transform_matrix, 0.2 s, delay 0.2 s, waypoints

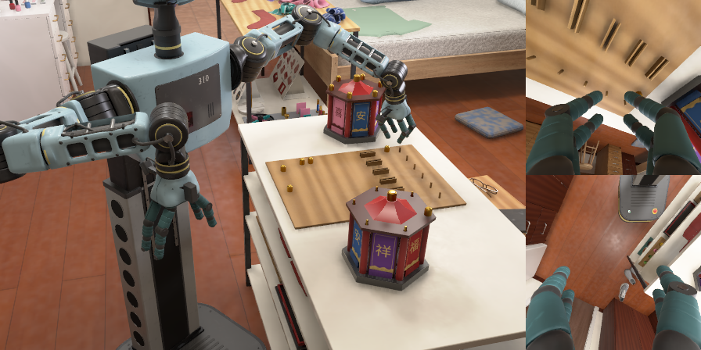R 386 -275 314, 0 0 -100, 0 100 0, 112, tips 19 -66 131, 19 66 131, -19 66 131, -19 -66 131. L 288 691 116, 2 24 -97, -100 7 0, 28, tips 18 22 131, 19 -22 131, -19 -22 131, -19 22 131. Base. Camera 1118 -829 979, -58 63 -51, 74 68 -1
right matrix: -1.000 0.000 -0.002 0.386 0.000 1.000 0.000 -0.275 0.002 0.000 -1.000 0.314; gripper: 0.112; thumb: 0.019 -0.066 0.131; index: 0.019 0.066 0.131; middle: -0.019 0.066 0.131; ring: -0.019 -0.066 0.131
left matrix: -0.071 -0.997 0.017 0.288 -0.968 0.073 0.241 0.691 -0.241 0.000 -0.970 0.116; gripper: 0.028; thumb: 0.018 0.022 0.131; index: 0.019 -0.022 0.131; middle: -0.019 -0.022 0.131; ring: -0.019 0.022 0.131
base: 0.000 0.000 0.000

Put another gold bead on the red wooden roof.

right matrix: -1.000 0.000 -0.001 0.386 0.000 1.000 0.000 -0.275 0.001 0.000 -1.000 0.314
left matrix: 0.138 -0.989 -0.042 0.234 -0.956 -0.145 0.256 0.757 -0.259 0.005 -0.966 0.086
base: 0.000 0.000 -0.001
